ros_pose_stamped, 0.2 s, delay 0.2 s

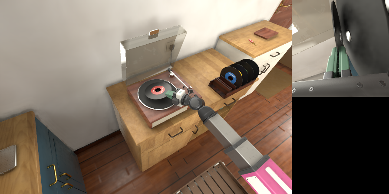R 849 86 146, 90 35 -25, -23 -9 -97, 1. Camera 401 499 828, 56 -31 -77, -49 -87 0
pose: {position: {x: 0.8495, y: 0.0863, z: 0.1456}, orientation: {x: -0.653, y: 0.444, z: -0.347, w: 0.506}}
gripper: {position: 0.0014}

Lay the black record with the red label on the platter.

pose: {position: {x: 0.8499, y: 0.0858, z: 0.1413}, orientation: {x: -0.659, y: 0.446, z: -0.342, w: 0.499}}
gripper: {position: 0.0264}
